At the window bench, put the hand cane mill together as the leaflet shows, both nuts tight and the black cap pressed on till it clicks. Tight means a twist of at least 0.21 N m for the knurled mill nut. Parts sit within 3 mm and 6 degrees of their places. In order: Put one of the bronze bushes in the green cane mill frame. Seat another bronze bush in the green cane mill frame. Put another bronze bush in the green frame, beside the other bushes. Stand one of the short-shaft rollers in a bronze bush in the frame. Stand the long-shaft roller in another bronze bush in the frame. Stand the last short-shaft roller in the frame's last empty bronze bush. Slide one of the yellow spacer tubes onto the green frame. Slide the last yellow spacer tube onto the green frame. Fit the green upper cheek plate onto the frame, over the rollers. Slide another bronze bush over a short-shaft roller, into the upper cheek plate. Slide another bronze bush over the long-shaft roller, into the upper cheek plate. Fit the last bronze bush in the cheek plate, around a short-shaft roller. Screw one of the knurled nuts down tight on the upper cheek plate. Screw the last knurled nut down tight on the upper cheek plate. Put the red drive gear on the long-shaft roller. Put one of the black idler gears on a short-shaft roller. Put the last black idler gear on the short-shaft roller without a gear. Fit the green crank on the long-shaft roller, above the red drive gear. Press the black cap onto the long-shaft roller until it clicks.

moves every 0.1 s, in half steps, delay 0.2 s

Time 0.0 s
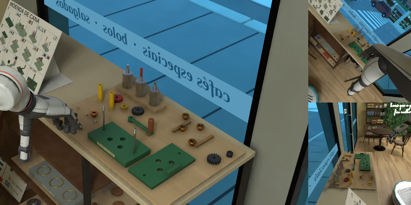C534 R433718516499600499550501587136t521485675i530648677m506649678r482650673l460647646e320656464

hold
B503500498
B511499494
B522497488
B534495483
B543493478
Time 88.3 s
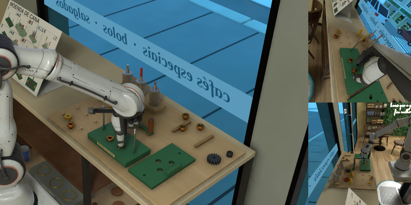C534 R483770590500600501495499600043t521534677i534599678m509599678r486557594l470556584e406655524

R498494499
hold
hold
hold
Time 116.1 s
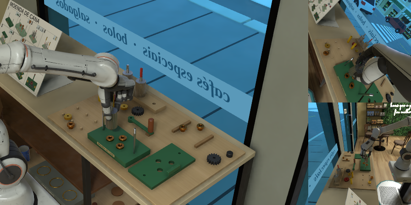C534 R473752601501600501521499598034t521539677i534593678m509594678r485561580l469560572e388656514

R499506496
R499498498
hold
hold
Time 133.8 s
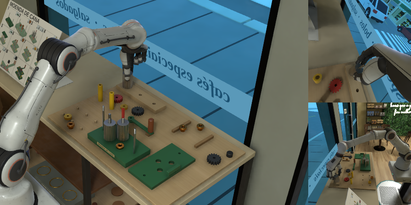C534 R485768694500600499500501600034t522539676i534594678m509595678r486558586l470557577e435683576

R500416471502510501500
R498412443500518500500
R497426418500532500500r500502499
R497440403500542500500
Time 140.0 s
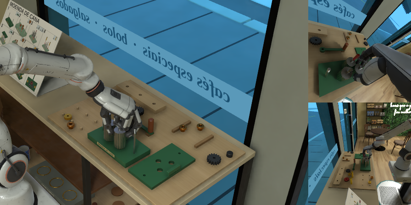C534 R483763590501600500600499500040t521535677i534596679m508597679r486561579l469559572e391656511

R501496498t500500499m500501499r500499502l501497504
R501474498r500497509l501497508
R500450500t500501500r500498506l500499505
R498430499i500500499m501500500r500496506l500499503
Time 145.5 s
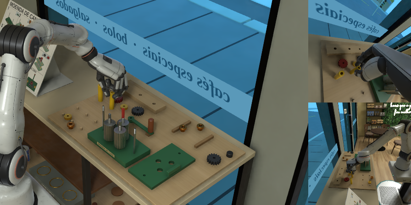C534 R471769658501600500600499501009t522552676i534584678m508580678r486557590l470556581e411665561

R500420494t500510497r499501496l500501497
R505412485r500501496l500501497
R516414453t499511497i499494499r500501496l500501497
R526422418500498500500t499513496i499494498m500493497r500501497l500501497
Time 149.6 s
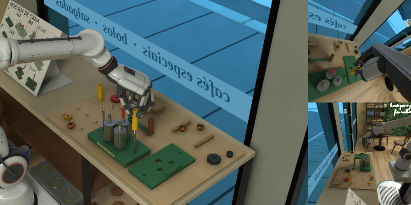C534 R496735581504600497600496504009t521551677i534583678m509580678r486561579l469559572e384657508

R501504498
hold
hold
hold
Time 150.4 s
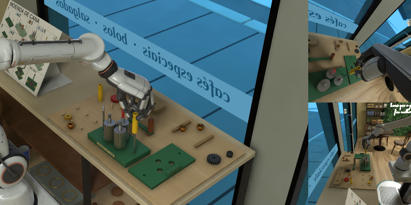C534 R495741581504600497600496504009t521551677i534583678m509580678r486561579l469559572e385657508

R499564498t499513496i499494498m499492496
R499554498t499514496
R500542500
R500528500
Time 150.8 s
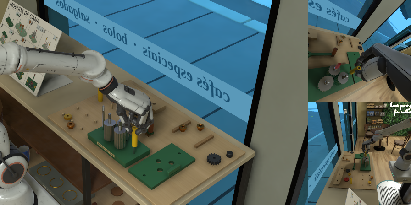C534 R496755581504600497600496505008t521551676i534582677m508579678r486561579l469559572e388656511

R501522498
R499518498t499509497i499496499m500494498
R499510498
R500502500
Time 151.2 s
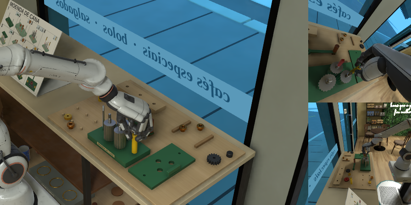C534 R496762581504600497600496505008t521552677i534582677m508579678r486561579l469559572e390656513

hold
hold
Rt499507498i499497499m500496498
R500498500t500502499i500499499m500498499
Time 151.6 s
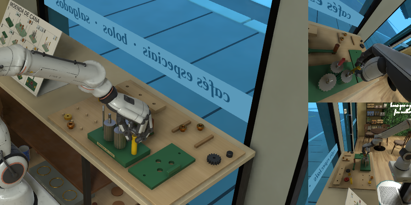C534 R496763581504600497600496505008t521551677i534582678m508579678r486561579l469559572e391655513

Rt500499500i500501500m500501500
R501498498t500499500
Rt500498500i500502500m500502500
Rt500498500i500503500m500503500
Rt500495500i500506500m500507500r500499502l500499502
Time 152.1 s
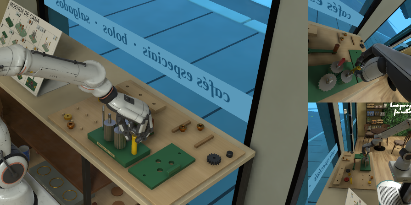C534 R496763581504600497600496505011t521550677i534584678m508581678r486561579l469559572e391655513

Rt500496500m500507500l500500504
Ri500502501r500497509l501497507
R500498500r500498506l501499504
R500478500t500495500i499503500m500505500l501498507
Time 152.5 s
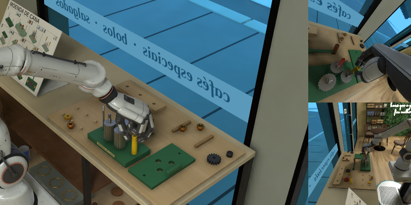C534 R496762581504600497600496505021t521545677i534589678m508587678r486560581l468559574e390655513

R500452500r500500503l501499505
R501436498l501498504
R498434499i500502500r500500503l501500502
R495428509499496502500r500500503l500500501
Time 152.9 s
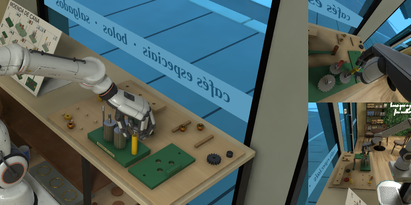C534 R496759582504600497600496504027t521542677i534590678m509591678r486558587l469557581e389656512

R491422524499490502500r500500503
R477442556499482502500r500500503
R463478591501474502500
R455506610501472502500
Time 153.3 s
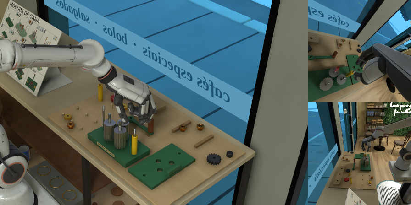C534 R495742584504600498600496508032t521540677i533593678m509593678r486557592l469556584e385657508

R454516614501474502500
R454522614501476502500
R454522612501478502500
R453522609503478503500
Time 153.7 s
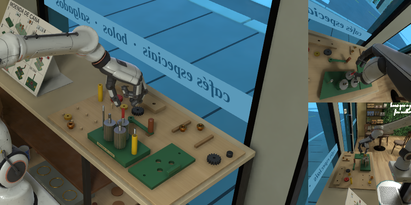C534 R486740605504600498596497526032t521540677i533593678m509593678r486558594l469556584e392656512

R453520609503478503500
R455520610503476503500
R454522612503476503500
R454522612503478503500
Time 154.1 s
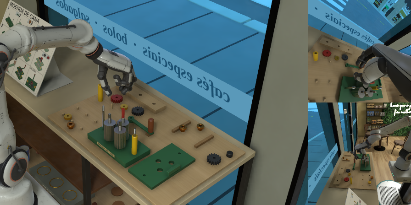C534 R476745629503600498591498541032t521540677i533593678m509593678r486558594l469556584e400655523

R452522611503478503500
R453524609503476503500
R457528604503474503500
R469530576505480504500
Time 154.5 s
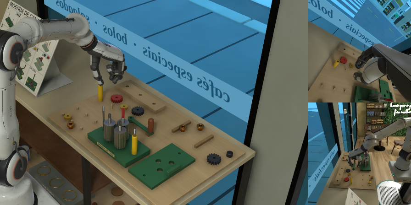C534 R466749654502600498583500556032t521540677i533593678m509593678r486558594l469556584e406657539

R482530539506490502500
R492524514
R496518507504498501500
R499512504
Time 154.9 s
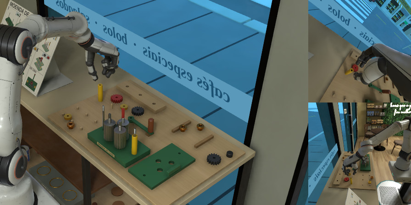C534 R459756671500600498574501567032t521540677i533593678m509593678r486558594l469556584e408660550

R500506500
hold
hold
hold
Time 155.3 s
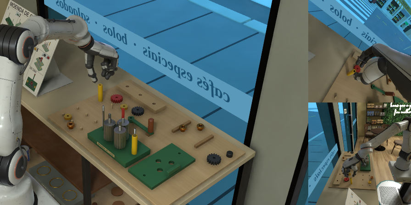C534 R458759672500600499574501568032t521540677i533593678m509593678r486558594l469556584e409661552

hold
hold
R499496496
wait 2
R501498496
hold
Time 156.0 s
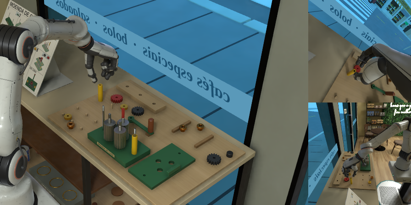C534 R458759672500600499574500568032t521540677i533593678m509593678r486558594l469556584e409660552

Rt501502500i500498500m500497500
R499514498t501505500i500495500m500494500
R497534497
R499546498t500505500i500495500m500494499
R501544496t500504500i500495500m500494500
R501530496t500504500i500495500m500494500
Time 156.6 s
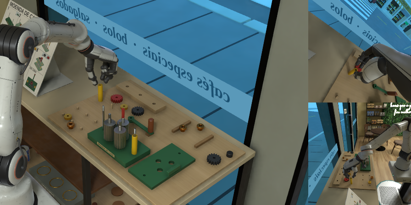C534 R458764672500600499574501568023t522544677i533589678m508588678r486558594l469556584e409661553

Rt500504500i500495500m500495500
R499500496t500504500i500495500m500494500
Rt499500500i500494500m500499500
Rt500505499i500498499m500498499l501500500
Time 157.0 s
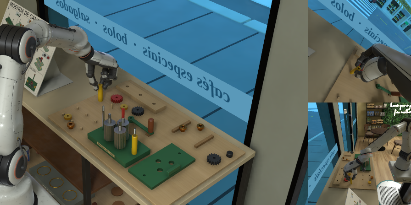C534 R458769672500600499574501568013t522548677i534583678m509581678r486558594l469556584e410662555

Rt501511496i499496498m500497497r500500496l501500497
Rt502515496i499496498m500495497l501501496
Rt502510497m500496498r500500496
Rr500500496l501501496
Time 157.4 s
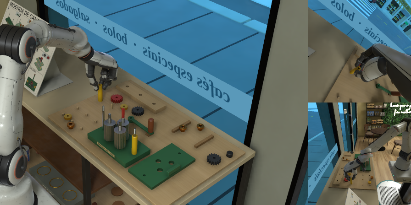C534 R458769672500600499574500568010t521550676i534582678m509580677r486557592l470556583e410662555

Ri498494498r500500496
R501496498r500501496l500501497
R501474498r499501496l500501497
R501448496
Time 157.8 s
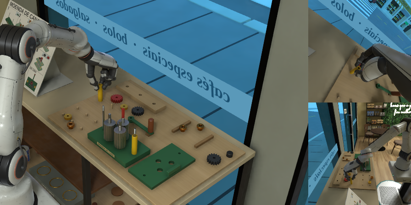C534 R458769672500600499574500568009t522551676i534583678m509579677r486557587l470557578e410662555

R502424480t501510497i499493497r499501496l500501497
R504416459l500501497
R509420428r500501497
R514430402t502512496i498492497m500495498r500502498
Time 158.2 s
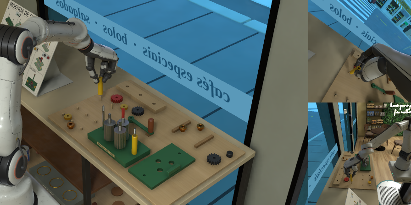C534 R458758669500600500574500568009t521551676i534582678m509579677r486558582l469559574e408660551

R517434386t502513496
R516438382r500502499
R516440382
R516442384
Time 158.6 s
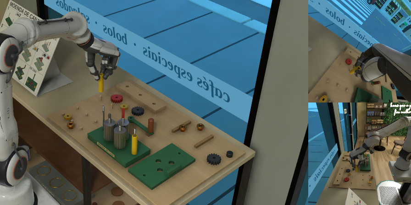C534 R461743649500600501574499568009t521551676i534582678m509579677r486560580l469559573e403655531

R517442380
R516448382
R514476412
R507510454
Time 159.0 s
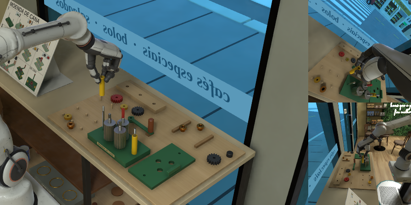C534 R465730624500600501574499568009t521551676i534582678m509579677r486561580l469559573e393656510

R504526480
R503522488
R502510492t503511497m500496498
R501504496i498493498
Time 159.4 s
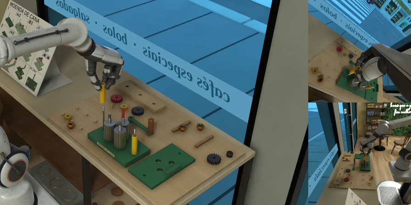C534 R466732614500600500574500568009t521551676i534582678m509579677r486561580l469559573e386658503

R501502498498500499500t503509498m500497499
Rt502508498i499494498
Ri499493498
hold
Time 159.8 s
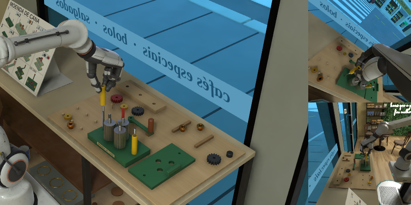C534 R466733613500600499574501568009t522551676i534583678m509579677r486561580l469559573e386658503

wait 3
R500500500
hold
hold
R502502499502500501500
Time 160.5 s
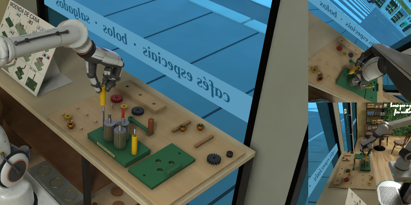C534 R466733614500600499574501568009t522550676i534582678m509579678r486561580l469559573e387658503

R503506497
R501508496
R501506498
R500506500
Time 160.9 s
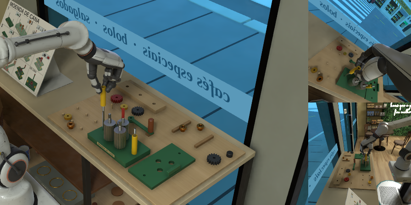C534 R466734613500600499574501568009t522550676i534582678m509579678r486561580l469559573e387658503

R500506500
R501506498
R501506498
hold
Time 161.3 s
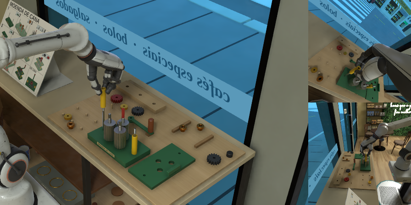C534 R466736613500600500574501568009t522550676i534582678m509579678r486561580l469559573e387657503

hold
hold
R501528498
R500558500
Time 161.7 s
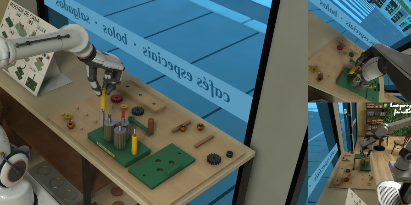C534 R466737613500600500574501568009t522550676i534582678m509579678r486561580l469559573e387657503

R500574500t503510497i498493497
R501572498t503511496i498492497
R499564498t503513496i498491497m500496498
R499556498
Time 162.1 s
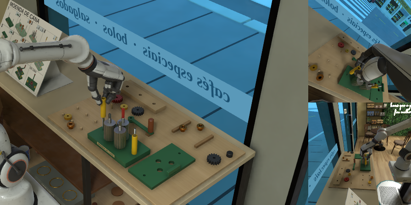C534 R466749614499600499573501568009t522550676i534582678m509579678r486561580l469559573e388657505

R501540498
R501526498t502509498i498493498m500498500l500500499
R501520498t502510497m500498499
R500518500t502509497
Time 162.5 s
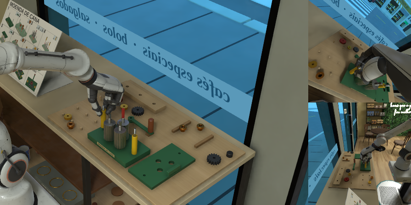C534 R466760613499600499573501568009t522551676i534582678m509579677r486561580l469559573e390656509

R500510500
hold
hold
Rt502507498i499495498m500499500
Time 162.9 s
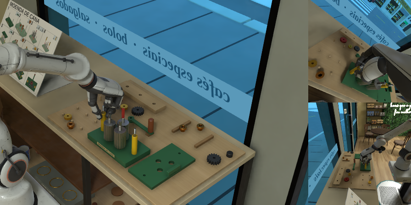C534 R466763613499600500574501568009t522550676i533582678m509579677r486561579l468559572e391656510

R501498498t501502500i500498500
Rt500499500i500501500m500501500
Rt500499500i500501500m500501500
Rt500498500i500502500m500502500
Rt500498500i500502500m500503500
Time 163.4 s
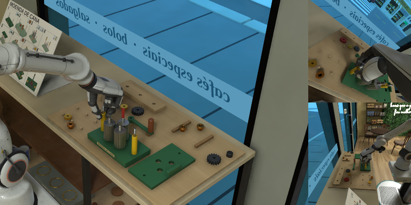C534 R466762613500600500573501568011t522549676i534583679m509579678r486561579l468559572e391656510

Rt500496500i500504500m500504500
Rt500498500m500505500r500499502l500499502
R501498498t500501500i500501500m500503500r500497504l501498505
R501480498t500496500i500505500m500507500r500497509l501499504
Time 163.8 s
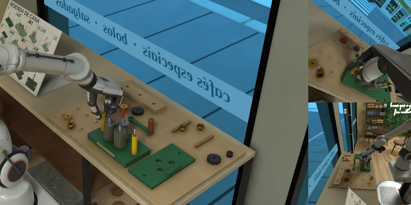C534 R466762613500600500574501568017t522546676i534586678m509583678r486561579l468559572e391656510

R501454498m500507500r500499506l501498507
R500436500r500499504l501499505
R500432500r500500503l500500504
R502422499499510502500t500499500l500500502
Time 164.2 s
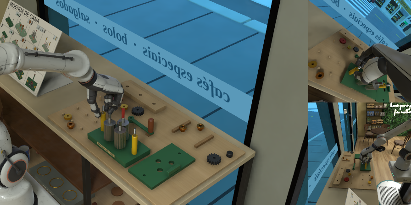C534 R466758613500600500574500568027t522542676i534591678m509590678r486558587l469557577e390656508

R505410497496524505500r500500503l500500502
R527424481493538508500r500500503l501500502
R556454460493548510500r500500503l501500502
R580492442492554512500
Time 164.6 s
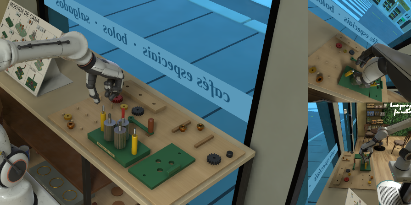C534 R467741613498600500579502561030t522541676i534592678m509593678r486558590l469556582e388657504

R591520431492558512500r500499502l500499501
R597536425494558513500
R597540425495554511500
R598542423495552509500
